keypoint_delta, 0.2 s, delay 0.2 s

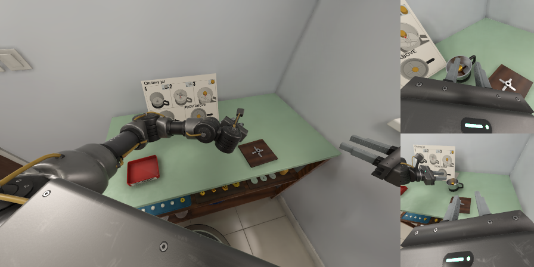R 448 317 239, -39 32 86, 86 -20 47, 35. L 173 446 459, 37 42 83, 81 29 -51, 33. Base. Head 18 49. Camera 621, 0 75 66, 100 0 0

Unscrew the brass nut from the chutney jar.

R482519554482493487480502494 L500491515492523489490528489 B500500500
